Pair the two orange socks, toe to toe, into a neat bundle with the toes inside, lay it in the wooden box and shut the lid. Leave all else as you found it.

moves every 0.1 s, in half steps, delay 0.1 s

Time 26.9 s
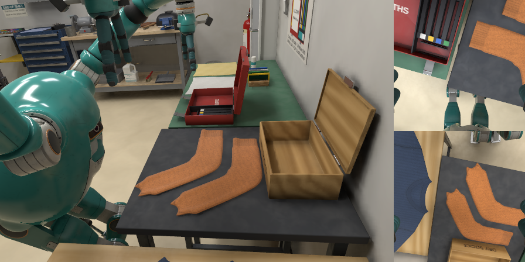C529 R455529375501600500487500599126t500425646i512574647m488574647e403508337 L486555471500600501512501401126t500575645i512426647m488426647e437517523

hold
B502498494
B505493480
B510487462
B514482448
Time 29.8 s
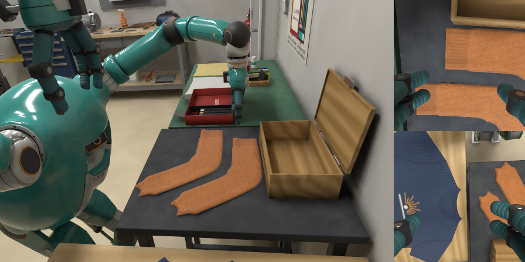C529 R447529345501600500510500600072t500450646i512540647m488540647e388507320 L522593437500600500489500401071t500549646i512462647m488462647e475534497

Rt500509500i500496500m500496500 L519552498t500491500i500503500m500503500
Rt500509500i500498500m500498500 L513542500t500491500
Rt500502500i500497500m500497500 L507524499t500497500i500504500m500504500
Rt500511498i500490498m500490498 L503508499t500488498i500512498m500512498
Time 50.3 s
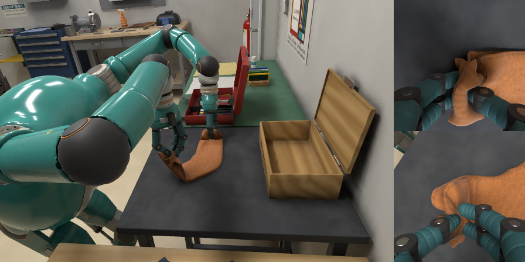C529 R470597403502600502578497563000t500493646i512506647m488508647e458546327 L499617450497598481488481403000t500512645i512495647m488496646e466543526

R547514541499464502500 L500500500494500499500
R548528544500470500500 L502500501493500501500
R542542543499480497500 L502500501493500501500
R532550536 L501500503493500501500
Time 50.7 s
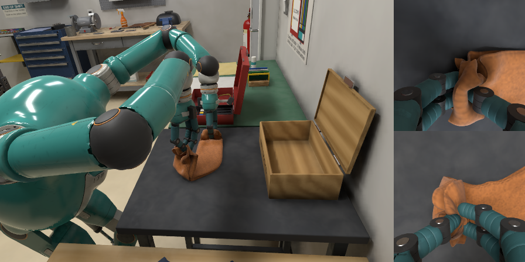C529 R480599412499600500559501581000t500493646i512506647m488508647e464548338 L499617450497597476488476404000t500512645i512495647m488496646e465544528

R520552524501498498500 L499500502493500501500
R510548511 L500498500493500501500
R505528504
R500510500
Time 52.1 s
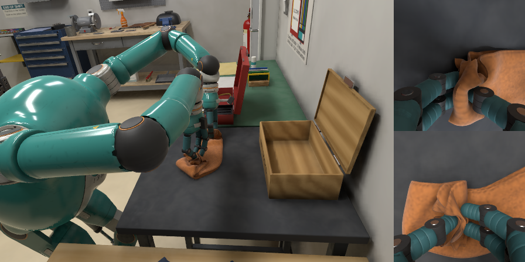C529 R485611418500600500556500583008t500487644i512512645m488513646e468555344 L499616450496596471488470405000t500512645i512495647m488496646e463545531

R512500517510500493500t500496501i500504501m500503501
R518496524517500486500
R520496524523500484500t500501500i500499500m500499500
R520496524525500483500e493508473
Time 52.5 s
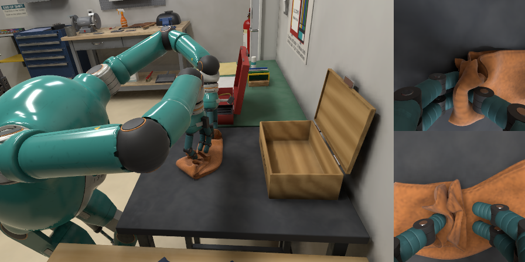C529 R488611422504600507556492583027t500477646i512522647m488522647e468556344 L499616450496596471488470405000t500512645i512495647m488496646e463545531

R518496524526500481500t500501500e492506474
R516494523524500482500
R515494520519500487500
R512496517513500491500
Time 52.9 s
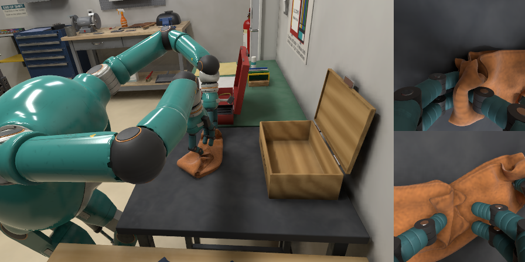C529 R491610428516595525553470579026t500478646i512521646m488521647e467558339 L499616450497596471488470405000t500512645i512495647m488496646e463545531

R508482510507500494500
R501472503
R499478497
hold
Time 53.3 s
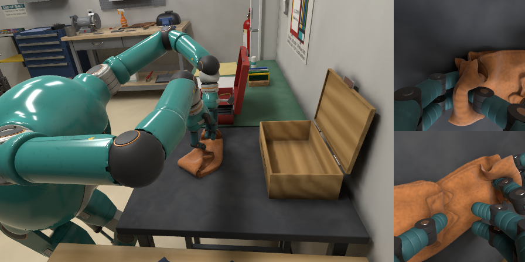C529 R493607430520593531552463577025t500478646i512521646m488521647e466558338 L499616450496596471488470405000t500512645i512495647m488496646e463545531

hold
hold
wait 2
R492504490t500505500i500495500m500495500
R485508480
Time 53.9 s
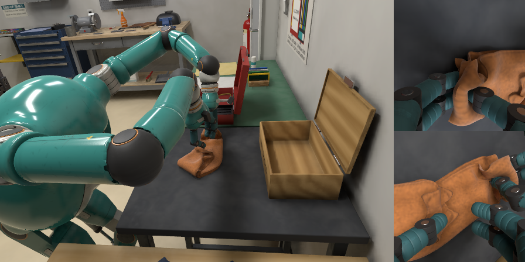C529 R493605430520593531552463577025t500478646i512521646m488521647e466558338 L499616450496596471488470405000t500512645i512495647m488496646e463545531

R485510480t500506500m500495500
R491512487t500506500i500495500m500495500
R496516494t500504500i500495500m500495500
R501518498t500504498i500497499m500497499
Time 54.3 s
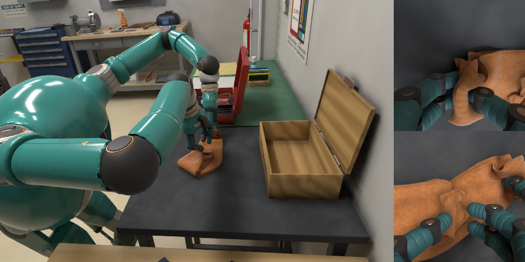C529 R490607426520593531552463577014t500484646i512516646m488516647e465559334 L499616450496596471488470405000t500512645i512495647m488496646e463545531

R507514508503500497500t500511495i500491497m500491497
R512506517507500494500t500501500i500499500m500499500
R515502520510500493500t500498502
R514502522510500492500
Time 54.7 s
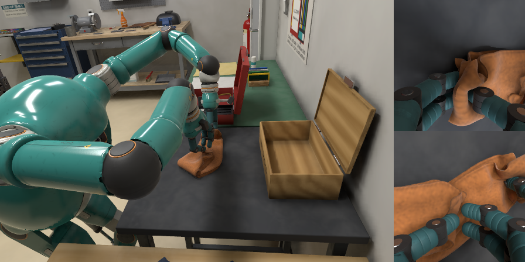C529 R492610428522592533551460576000t500492643i512509645m488509645e465561334 L499616450496596471488470405000t500512645i512495647m488496646e463545531

R515502520510500492500t500497501
R511500518510500492500
R508492510
R503484503
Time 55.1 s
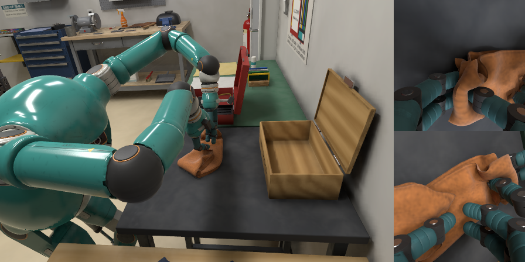C529 R495610433527587540549451573007t500487646i512512646m488511646e466563334 L499616450496596471488470405000t500512645i512495647m488496646e463545531

R497474497497500503500
R493472490494500504500e497474501
R494480493496500505500e497476501
hold
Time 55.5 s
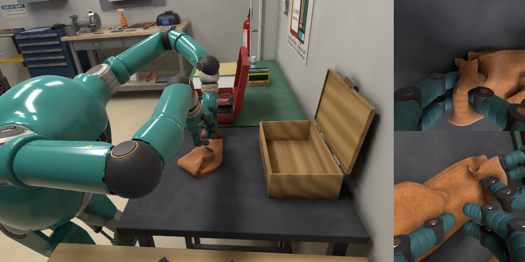C529 R494606432526588540549452573007t500487645i512512646m488511646e465560335 L499616450496596471488470405000t500512645i512495647m488496646e463545531

hold
hold
hold
R499494497t500499500i500501500m500501500 L500498500
R490466482t500491500i500509500m500510500 L499486497
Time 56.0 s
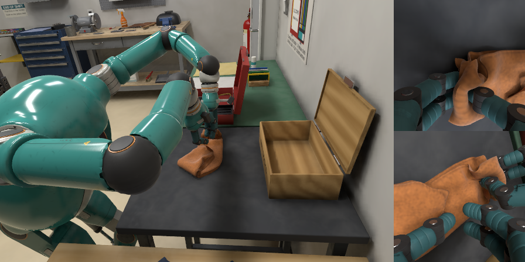C529 R494605432525589538550454574007t500487645i512512646m488511646e465559335 L499616450496596471488470405000t500512645i512495647m488496646e463545531

R482436463497500501500t500484500i500516500m500516500 L498470495
R479436435494500504500 L498456490
R480452414490500508500 L497450483
R483470402486500511500 L494446469509502500500e511468467
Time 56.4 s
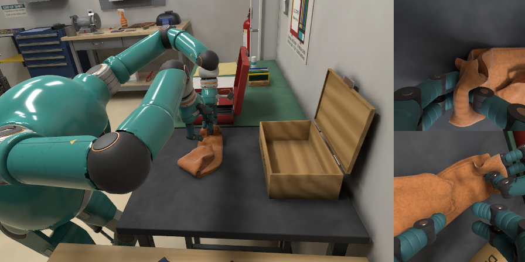C529 R491595424525590536550456575032t500475646i512524646m488524647e461554329 L498611449497596471488470405000t500512645i512495647m488496646e463544530

R487478399485500513500 L491448458516506499500e520456443
R488484398485500513500 L487456446520516496500e528464429
R488490398486500511500 L486468439520524496500e530470421
R490492397487500509500 L484480433518530495500
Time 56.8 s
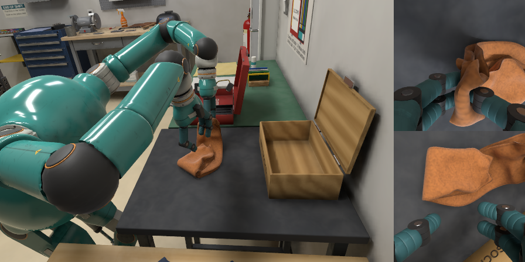C529 R489590405518594528553467578039t500471645i512528646m488527647e453550317 L497601443497598478485478404000t500512645i512495647m488496646e467536520

R490492397487500509500 L482492434516532494500
R490494397490500507500e443492452 L479506435516532494500
R490496397493500506500 L476520436514530493500
R492498402 L477534443511526494500
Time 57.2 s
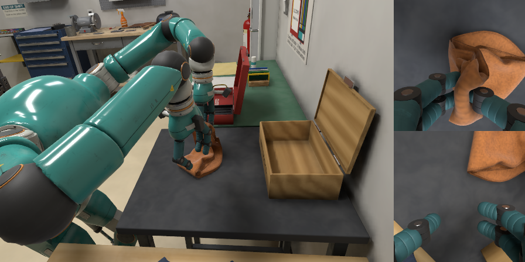C529 R487588383512597519555477581039t500471645i512528646m488527647e442549306 L494598429497600492463491407000t500511645i512495647m488496646e472532503

R494500412 L481546456508520497500
R497500426 L488548473503512497500
R495500443 L493542486
R496498470 L495526496
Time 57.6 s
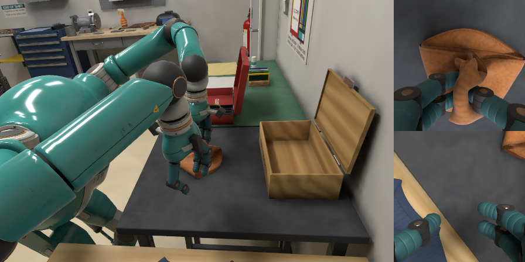C529 R486588362511598517555480581039t500471645i512528646m488527647e430550297 L490606419500600500448500415000t500511645i512495647m488496646e476535491

R501500489
hold
hold
hold
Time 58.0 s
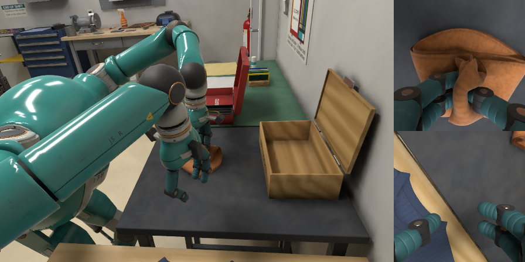C529 R486588356511598517555480581039t500471645i512528646m488527647e427550296 L489610418500600500447500415000t500511645i512495647m488496646e477536490

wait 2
L501500498t500472483i500524486m500522488
L499502497t500482490i500513492m500511493
Lt500501498i500494498m500492499
L497504497t500513500i500482499m500481500
